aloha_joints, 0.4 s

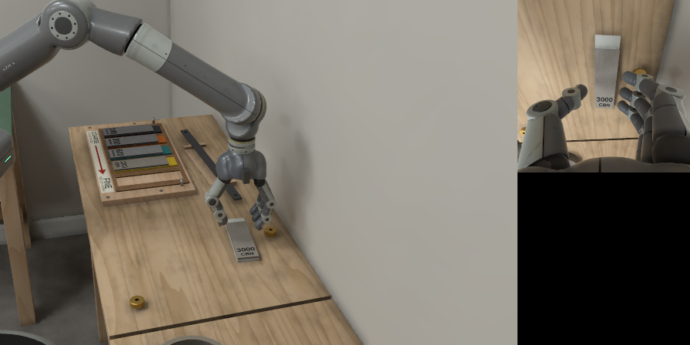R joints -7 49 -9 70 -12 71 -39, 743 29 75, 1 0 -100, 96 29 1, 57, tips 0 -41 176, 30 40 178, 0 39 178, -30 39 178. Torso joints 751. Base. Camera 871 -1307 911, -6 88 -47, 100 9 4
[-0.129, 0.863, -0.151, 1.223, -0.210, 1.245, -0.677, 0.37, 0.000, -0.041, 0.176, 0.030, 0.040, 0.178, 0.000, 0.039, 0.178, -0.030, 0.039, 0.178, 0.751, 0.000, 0.000, 0.000]

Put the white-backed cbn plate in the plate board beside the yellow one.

[-0.127, 0.877, -0.150, 1.225, -0.202, 1.216, -0.668, 0.37, 0.000, -0.041, 0.176, 0.030, 0.039, 0.178, 0.000, 0.039, 0.178, -0.030, 0.039, 0.178, 0.751, 0.000, 0.000, 0.000]
